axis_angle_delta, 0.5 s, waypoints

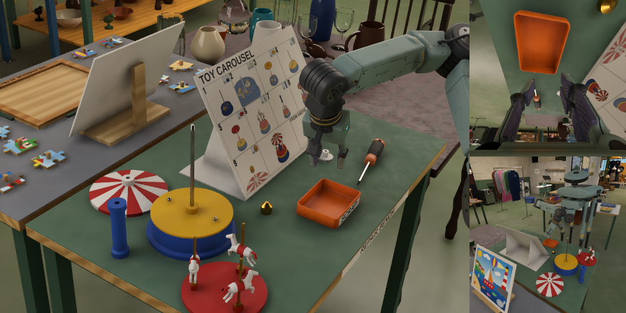R 588 8 123, 11 -42 -90, 96 28 -1, 44. Base. Camera -20 1034 835, 55 -65 -52, -74 -67 4

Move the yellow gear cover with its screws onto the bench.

position: 4.5 11.9 1.9; rotation: -0.06 -0.06 1.00 37.0
base: 0.0 0.0 0.0
